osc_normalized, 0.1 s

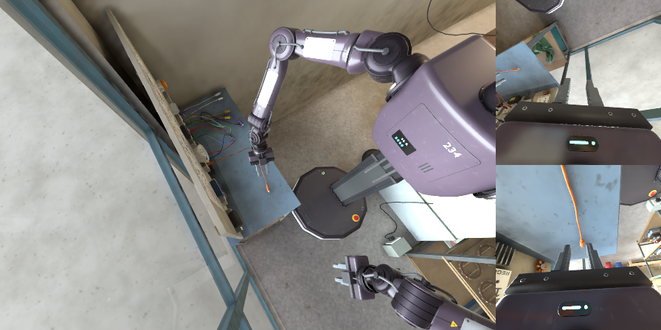R 399 -271 61, 19 54 -82, -95 31 -1, 30. L 407 197 284, 26 -14 -96, 48 88 0, 30. Base. Camera 585 -15 1125, -13 -29 -95, -86 51 -4

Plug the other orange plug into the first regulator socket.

[0.012, 0.077, -0.027, 0.000, 0.005, 0.013, 0.45, 0.000, 0.000, 0.000, 0.000, 0.000, 0.000, 0.46, 0.000, 0.000, 0.000]
